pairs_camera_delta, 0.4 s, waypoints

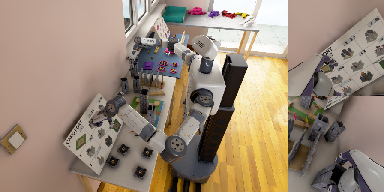R -88 -289 1764, 2 76 65, -55 56 -63, 50, tips 15 13 124, 24 78 125, 6 78 125, -10 41 62, -21 39 56. L -220 160 1026, 2 76 65, 96 16 -21, 74, tips 15 -3 124, 24 -91 126, 7 -91 125, -10 -40 66, -21 -39 59. Base. Camera 1060, -2 -76 -65

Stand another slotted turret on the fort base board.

R: position x=+0 y=-8 z=-7 grip=-15 thumb thumb_x=+1 thumb_y=+8 thumb_z=-1 index index_x=-1 index_y=-5 index_z=+0 middle middle_x=+0 middle_y=-5 middle_z=-1 ring ring_x=+0 ring_y=+0 ring_z=-4 little little_x=+0 little_y=+0 little_z=-3 | L: grip=-1 thumb thumb_x=+0 thumb_y=+0 thumb_z=+0 index index_x=+0 index_y=+0 index_z=+0 middle middle_x=+0 middle_y=+0 middle_z=+0 ring ring_x=+0 ring_y=+0 ring_z=+0 little little_x=+0 little_y=+0 little_z=+0 | base forward=+0 left=+0 turn_left=+0.0
